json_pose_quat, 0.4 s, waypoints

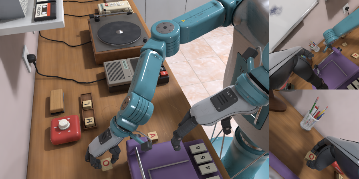R 653 81 43, 0 0 -100, 100 5 0, 28, tips 15 25 124, 21 67 126, 4 68 125. L 439 200 276, 0 0 -100, -100 0 0, 96, tips 15 12 123, 21 -106 124, 4 -106 125. Camera 642 449 704, -16 -69 -70, -97 24 -1
{"right": {"position": [0.653, 0.081, 0.043], "rotation": [0.000, -0.690, -0.724, 0.001], "gripper": 0.028, "thumb": [0.015, 0.025, 0.124], "index": [0.021, 0.067, 0.126], "middle": [0.004, 0.068, 0.125]}, "left": {"position": [0.439, 0.200, 0.276], "rotation": [0.000, 0.707, -0.707, 0.000], "gripper": 0.096, "thumb": [0.015, 0.012, 0.123], "index": [0.021, -0.106, 0.124], "middle": [0.004, -0.106, 0.125]}}

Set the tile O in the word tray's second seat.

{"right": {"position": [0.661, 0.022, 0.071], "rotation": [0.000, -0.693, -0.721, 0.001], "gripper": 0.013, "thumb": [0.016, 0.036, 0.122], "index": [0.021, 0.059, 0.124], "middle": [0.004, 0.065, 0.124]}}
